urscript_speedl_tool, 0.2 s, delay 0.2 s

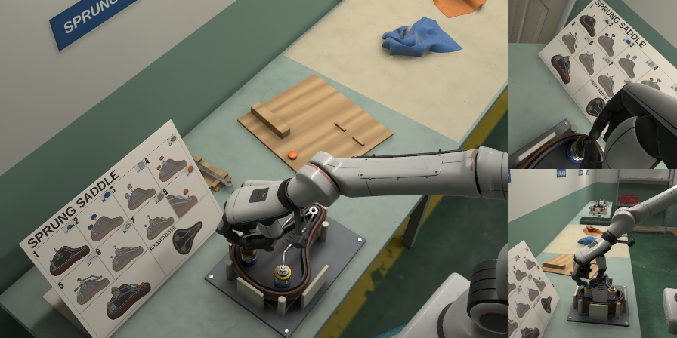R -18 1138 718, -3 100 1, -96 -3 27, 0, tips 25 51 154, 26 80 157, 9 63 106, -14 58 94, -30 56 85. Base. Camera 1256, 0 77 63, 100 1 0

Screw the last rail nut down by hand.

speedl(in_tool([0.000, 0.000, 0.000, 0.00, 0.00, 0.00]), a=5)
rq_move(243)
set_thumb([-0.032, 0.002, 0.000])
set_index([0.033, -0.002, 0.000])
set_middle([0.000, 0.000, 0.000])
set_ring([0.000, 0.000, 0.000])
set_little([0.000, 0.000, 0.000])
set_base([0.000, 0.000, 0.00])
